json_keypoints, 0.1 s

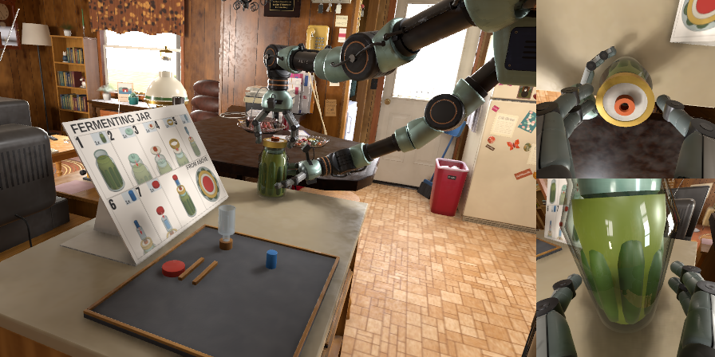R 650 47 55, 60 76 -23, 78 -62 0, 115, tips 0 -67 145, 12 65 147, -12 65 147. L 653 54 174, -2 0 -100, 93 37 -1, 82, tips 0 50 145, 12 -49 147, -12 -49 147. Base. Camera 6 908 399, 58 -75 -31, -78 -63 6
{"right": {"points": [577.9, -44.8, 83.0, 597.5, 88.5, 54.8, 703.4, 4.5, 55.1], "thumb": [0.0, -67.0, 145.1], "index": [11.5, 65.2, 146.7], "middle": [-11.5, 65.4, 146.8]}, "left": {"points": [654.5, 53.0, 293.7, 700.1, 72.3, 173.0, 605.2, 34.9, 174.3], "thumb": [0.0, 49.9, 145.4], "index": [11.5, -49.0, 146.5], "middle": [-11.5, -49.2, 146.8]}, "base": [0.0, 0.0, 0.000]}

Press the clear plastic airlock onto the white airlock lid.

{"right": {"points": [571.6, -55.2, 85.1, 589.9, 78.4, 56.9, 696.7, -4.9, 57.0], "thumb": [0.0, -67.5, 145.3], "index": [11.5, 66.0, 146.6], "middle": [-11.5, 65.8, 146.7]}, "left": {"points": [655.1, 53.2, 307.2, 700.8, 72.5, 186.6, 605.7, 35.0, 187.8], "thumb": [0.0, 50.6, 145.3], "index": [11.5, -50.0, 146.5], "middle": [-11.5, -49.3, 146.8]}, "base": [0.0, -0.1, 0.000]}
